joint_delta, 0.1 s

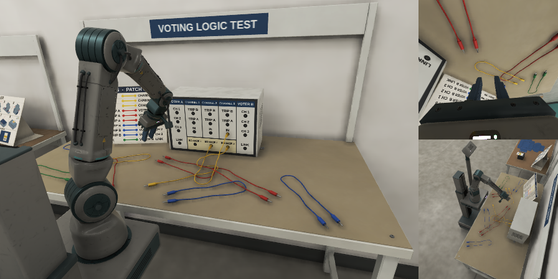R joints 36 12 35 118 31 47 -92, 500 73 133, 17 47 -86, -94 35 0, 27. Torso joints 454. Base. Camera -413 -493 544, 88 28 -39, 29 -96 -4

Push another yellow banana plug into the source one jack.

R455519534496479510471500 B500500500
